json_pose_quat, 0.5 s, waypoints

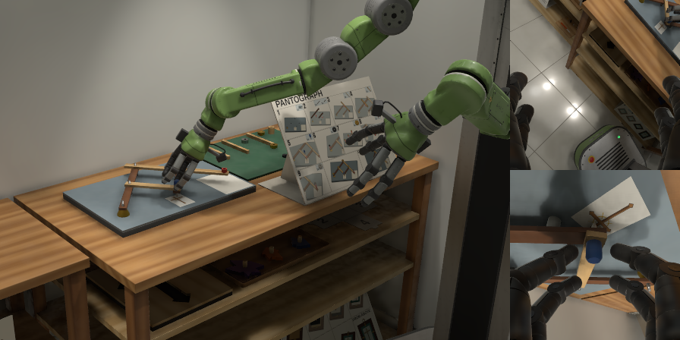R 657 -434 76, 50 -22 -84, 38 93 -2, 30, tips 18 -23 146, 18 23 147, -18 23 147, -18 -22 147. L 521 192 311, 41 -55 -73, -52 -80 31, 126, tips 18 74 147, 18 -74 147, -18 -74 147, -18 74 147. Base. Camera 1289 1188 809, -44 -81 -38, -88 47 2
{"right": {"position": [0.657, -0.434, 0.076], "rotation": [0.277, 0.182, 0.941, -0.063], "gripper": 0.030, "thumb": [0.018, -0.023, 0.146], "index": [0.018, 0.023, 0.147], "middle": [-0.018, 0.023, 0.147], "ring": [-0.018, -0.022, 0.147]}, "left": {"position": [0.521, 0.192, 0.311], "rotation": [0.237, 0.906, -0.212, 0.281], "gripper": 0.126, "thumb": [0.018, 0.074, 0.147], "index": [0.018, -0.074, 0.147], "middle": [-0.018, -0.074, 0.147], "ring": [-0.018, 0.074, 0.147]}, "base": [0.000, 0.000, 0.000]}

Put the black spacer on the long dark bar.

{"right": {"position": [0.658, -0.433, 0.140], "gripper": 0.031, "thumb": [0.018, -0.024, 0.146], "ring": [-0.018, -0.023, 0.147]}, "left": {"position": [0.522, 0.192, 0.311]}}
